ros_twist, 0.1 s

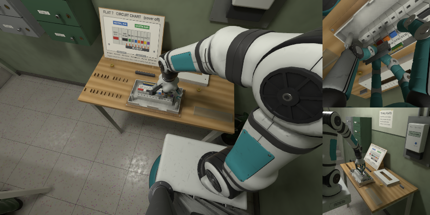R 404 261 137, 13 3 -99, 99 0 13, 10, tips 0 -11 147, 62 -20 146, 8 11 146, -8 11 147, -62 -20 146. Base. Camera 2 202 760, 43 10 -90, 23 -97 0

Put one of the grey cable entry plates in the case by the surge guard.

twist: {linear: {x: -0.091, y: 0.206, z: 0.038}, angular: {x: 0.08, y: 0.01, z: 0.04}}
gripper: {position: 0.000}
thumb: {thumb_x: 0.000, thumb_y: 0.000, thumb_z: 0.000}
index: {index_x: 0.000, index_y: 0.000, index_z: 0.000}
middle: {middle_x: 0.000, middle_y: 0.000, middle_z: 0.000}
ring: {ring_x: 0.000, ring_y: 0.000, ring_z: 0.000}
little: {little_x: 0.000, little_y: 0.000, little_z: 0.000}
cmd_vel: {linear: {x: 0.000, y: 0.000}, angular: {z: 0.00}}
